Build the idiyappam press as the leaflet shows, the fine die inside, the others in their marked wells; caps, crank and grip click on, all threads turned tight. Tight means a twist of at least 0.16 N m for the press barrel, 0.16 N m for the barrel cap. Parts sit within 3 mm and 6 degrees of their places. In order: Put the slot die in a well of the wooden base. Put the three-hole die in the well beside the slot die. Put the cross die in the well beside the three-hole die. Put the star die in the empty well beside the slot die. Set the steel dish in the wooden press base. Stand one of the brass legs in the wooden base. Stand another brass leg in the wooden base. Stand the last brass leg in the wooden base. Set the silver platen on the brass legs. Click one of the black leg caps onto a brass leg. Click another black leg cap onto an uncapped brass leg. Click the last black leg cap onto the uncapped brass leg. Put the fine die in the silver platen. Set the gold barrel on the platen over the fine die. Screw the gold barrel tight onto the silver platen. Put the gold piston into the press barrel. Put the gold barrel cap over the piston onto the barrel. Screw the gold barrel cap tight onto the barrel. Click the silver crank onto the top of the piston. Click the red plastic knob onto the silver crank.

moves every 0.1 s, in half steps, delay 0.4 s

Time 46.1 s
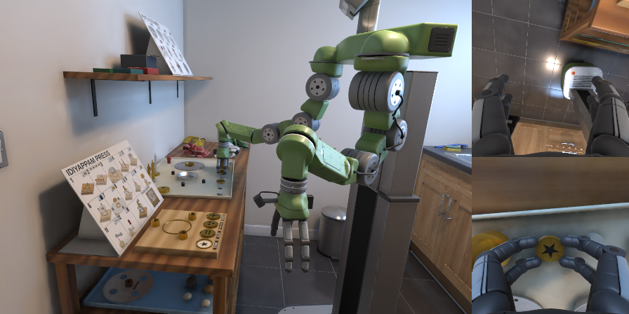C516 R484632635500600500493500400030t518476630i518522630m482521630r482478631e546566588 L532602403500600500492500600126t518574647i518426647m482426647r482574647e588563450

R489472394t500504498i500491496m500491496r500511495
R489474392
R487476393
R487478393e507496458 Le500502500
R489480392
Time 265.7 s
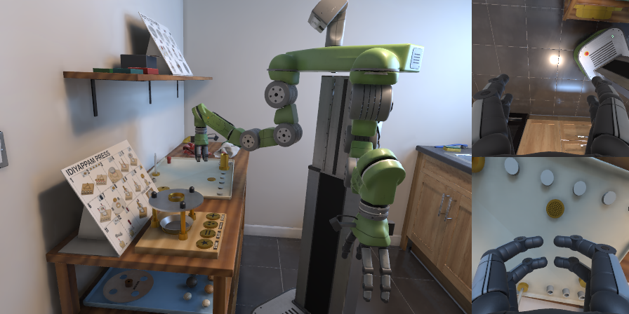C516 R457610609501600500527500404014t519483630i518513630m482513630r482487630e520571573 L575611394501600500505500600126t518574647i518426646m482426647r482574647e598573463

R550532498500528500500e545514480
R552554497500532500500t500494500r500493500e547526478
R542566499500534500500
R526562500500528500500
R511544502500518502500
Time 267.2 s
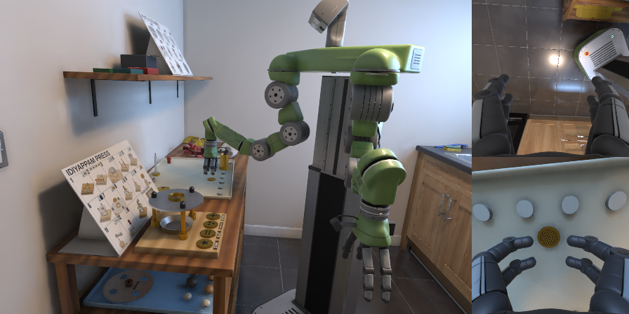C516 R470625609500600500492500400047t519469631i518531630m482531630r482469630e532580568 L576611394500600500505500600126t518574647i518426646m482426647r482574647e598573463

hold
R507510503
R511520504
R511532504
R507536503e507508495
R504530501
R502522500
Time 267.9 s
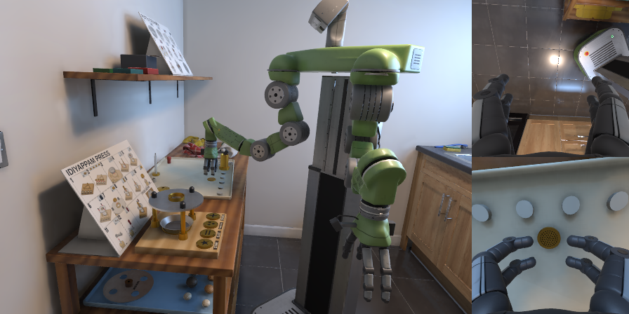C516 R470627609500600500492500400047t519469631i518531630m482531630r482469630e532581568 L575611394500600500505500600126t518574647i518426646m482426647r482574647e598573463

hold
hold
hold
R502500502
Rt500501500i500498500m500497500r500503500
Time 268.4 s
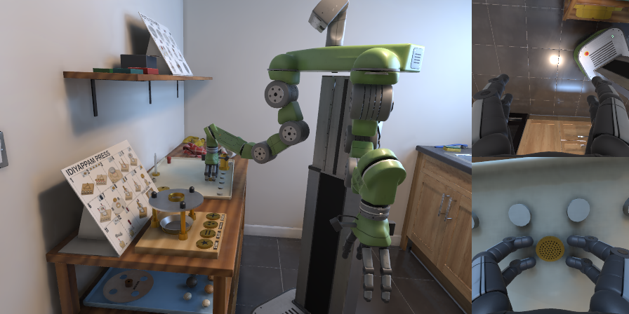C516 R471635609500600500492500400047t519469631i518531630m482531630r482469630e534583567 L575611394500600500505500600126t518574647i518426646m482426647r482574647e598573463

Rt500507500i500492500m500492500r500508500
Rt500511500i500488500m500488500r500512500
Rt500513500i500488500m500488500r500512500
Rt500509500i500489500m500489500r500511500
Rt500497499i500499499m500499499r500501499
Rt500498497i500495496m500494496r500505496
Rt500501496i500491494m500490494r500509494
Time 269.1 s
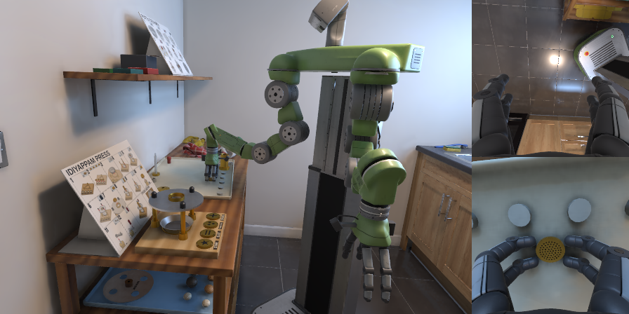C516 R471635610500600500492500400035t519475631i518525630m482525630r482475630e534583567 L575611394500600500505500600126t518574647i518426646m482426647r482574647e598573463

R500496500t500503498i500490495m500490495r500511495
R498478502500498500500t500502499i500492497m500492497r500510496
R491458508500494500500i500493497m500493497r500509496
R470440513500490500500i500494498m500494497
R445430513500486500500i500493498m500493497r500510496
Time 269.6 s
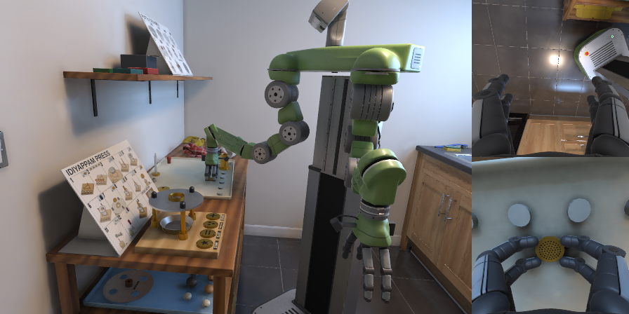C516 R471635610500600500492500400029t519476629i518522630m482521630r482477631e534583567 L575611393500600500505500600126t518574647i518426646m482426647r482574647e598573463

R428428496500484500500t500503499i500492497m500492497r500511495
R426434472500482500500t500504498i500491496m500491496r500512494
R436442444500482500500r500513494
R449448423500482500500
R460456407498482502500
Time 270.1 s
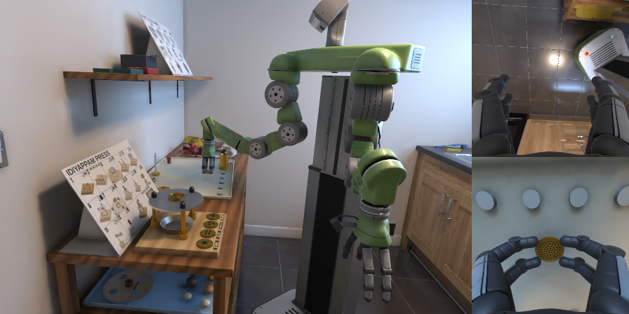C516 R465623612500600500499500400029t519476630i518521630m482521630r482477631e528578571 L576611394500600500505500600126t518574647i518426646m482426647r482574647e598573463

R471462399498482502500e493474471 Le500502500
R481470398498482500500i500490496
R485474397500482500500
R488476394500482500500
R492478392498482500500
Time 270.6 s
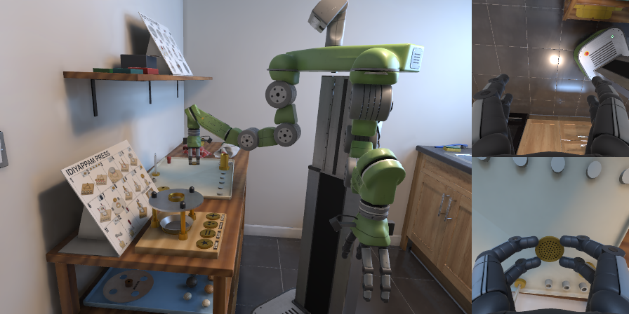C516 R450610599501600500514500401029t519476630i518521630m482521630r482477631e517569569 L575611394501600500505500600126t518574647i518426646m482426647r482574647e598573463

R496480393498482500500
R498482393498482500500
R502484392498482500500
R502484392498482500500
R504484392498482500500
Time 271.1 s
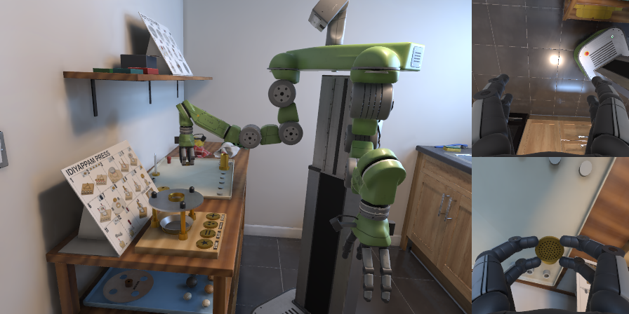C516 R444603569500600501531501405029t519476630i518521630m482521630r482477631e517564561 L575611393501600500505500600126t518574647i518426646m482426647r482574647e598573463

R507486393498482500500
R508488393498482500500
R510490393498484500500
R510488391498482500500
R512490392498482500500
